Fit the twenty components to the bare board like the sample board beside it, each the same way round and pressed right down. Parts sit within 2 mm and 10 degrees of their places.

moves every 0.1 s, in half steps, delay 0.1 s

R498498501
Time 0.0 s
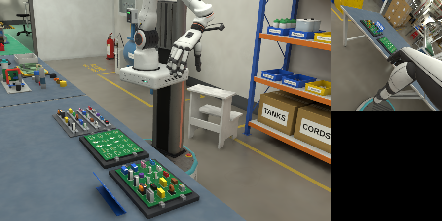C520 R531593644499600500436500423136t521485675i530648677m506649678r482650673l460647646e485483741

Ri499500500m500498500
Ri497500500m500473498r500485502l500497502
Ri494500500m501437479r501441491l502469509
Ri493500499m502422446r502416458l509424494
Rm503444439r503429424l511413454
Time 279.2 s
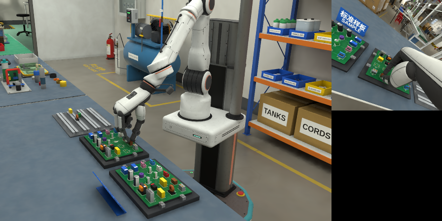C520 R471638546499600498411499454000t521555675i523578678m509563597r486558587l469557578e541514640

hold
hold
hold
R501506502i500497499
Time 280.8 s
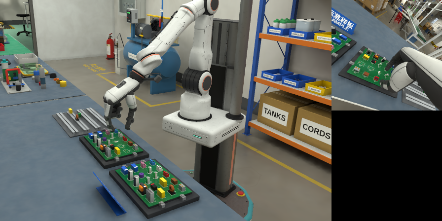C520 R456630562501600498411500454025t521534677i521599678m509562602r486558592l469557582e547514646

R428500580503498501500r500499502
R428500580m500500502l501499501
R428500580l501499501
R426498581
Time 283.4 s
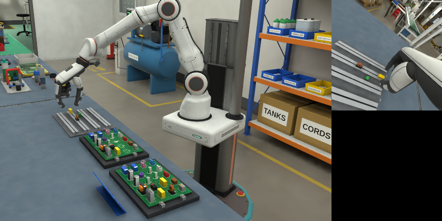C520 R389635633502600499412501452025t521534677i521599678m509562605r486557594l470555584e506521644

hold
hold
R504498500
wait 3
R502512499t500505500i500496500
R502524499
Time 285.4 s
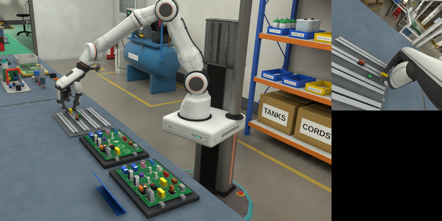C520 R390641633502600500412502452003t521550677i522585678m509562605r486557594l470555584e503522644

Rt500504500i500495500
R503500501t500501500i500499500
Rt501506498i501493498m500500499r500500499l500500499
Rt501513495i502486495m500499495r500500496l500501497
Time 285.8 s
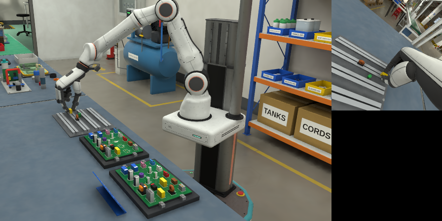C520 R390641633502600500412502452000t521552677i522582679m509562605r486557594l470555584e503522644

Rt502519493i503481493l501501496
Rm500500495r500500496l501501496
Rt502519494i503481493m500500495r500500496l501501497
Rt502518494r500500496l501501497
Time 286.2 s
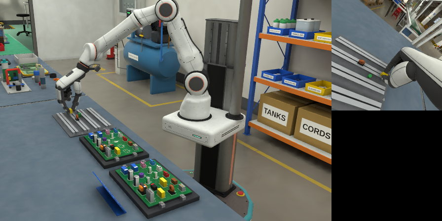C520 R390641633502600500412502452000t521553676i523581678m509562600r486557589l470557580e503522644

Rm500500496r500501496l500501497
Rm500500496r500501496l500501497
hold
R502496499m500500496r499501496l500501497
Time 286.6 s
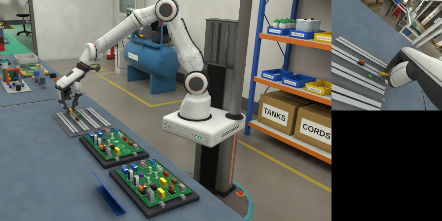C520 R390641633502600500412502452000t521553676i523581678m509562595r486558584l470558576e503522644

R502490499m500500496l500501497
R504480495
R510464490m500501497r500502498
R521456476
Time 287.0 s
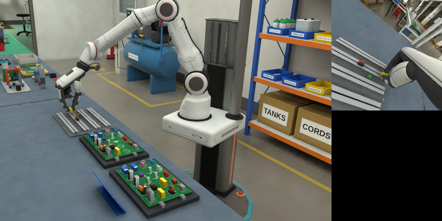C520 R390638632502600500412502452000t521553676i523581678m509562591r486558581l469559573e506521644

R535460457
R549474440m500501499r499502499
R558486428
R563496421
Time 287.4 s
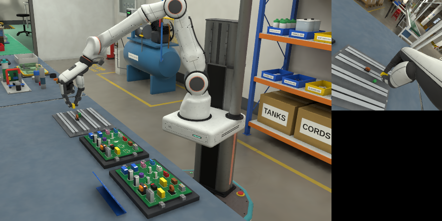C520 R399631622502600500412502452000t521553676i523581678m509564589r486561580l469559573e517517640

R566498419
R568500418499500498500
R567498416
R565500420
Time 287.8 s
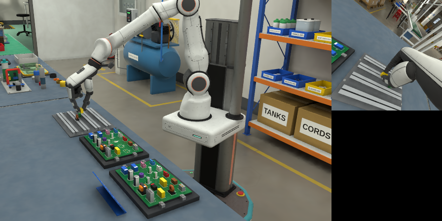C520 R413631604502600500412502452000t521553676i523581678m510564589r485561580l469559573e529515638

R566500419499502498500
R566498419
R565498420
R565498417
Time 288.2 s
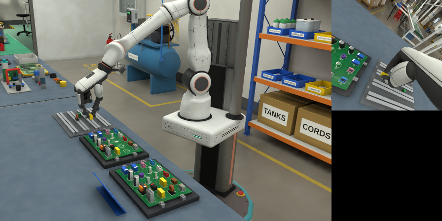C520 R427631587502600501412502453000t521553676i523581678m510564589r485561580l469559573e538514639

R564498418
R566500419
R566500419
R566500419
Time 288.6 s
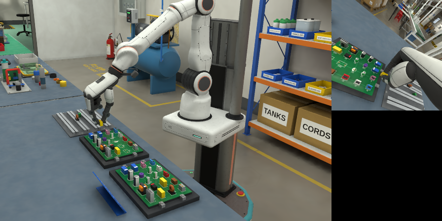C520 R441631569501600501412502453000t521553676i523581678m510564589r485561580l469559573e541514640

R565500417497502499500
R565502420
R561508426
R551514436498500497500
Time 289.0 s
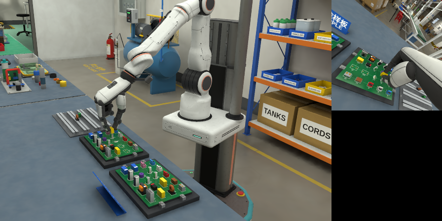C520 R455631552500600501411501454000t521553676i523581678m510564589r485561580l469559573e540514639

R539516450
R524516470
R512514489
R503510498
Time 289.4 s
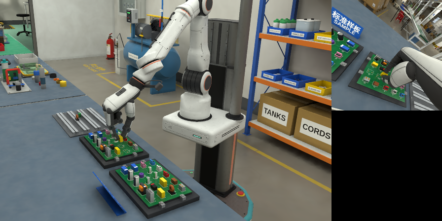C520 R463634543501600501411502454000t521553676i523581678m510564589r485561580l469559573e537514635

R498506501
R498502501
hold
hold
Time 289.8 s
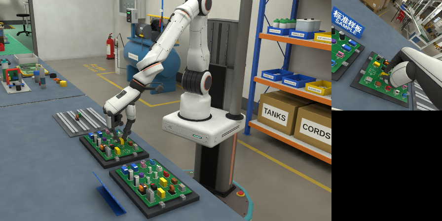C520 R463636542502600500411502454000t521553676i523581678m510564589r485561580l469559573e537514634

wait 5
R499498503
R498500504
hold
hold
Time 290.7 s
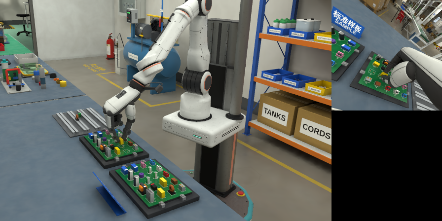C520 R462636543502600500411502454000t521553676i523581678m510564589r485561580l469559573e537514634

hold
R501502502498498505500
R503506501498496508500
R504508500
R501508502499500503500
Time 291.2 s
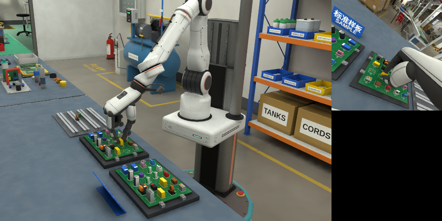C520 R463637543498600499412498452000t521553676i523581678m510564589r485561580l469559573e537514635

R501506502
R501504502
hold
hold
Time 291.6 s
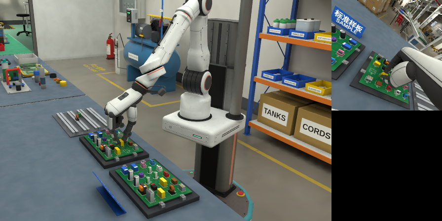C520 R463638543498600499412497452000t521554676i523581678m510564589r485561580l469559573e537514635

hold
R499506503
R499508503
R501510502
R502514503
hold
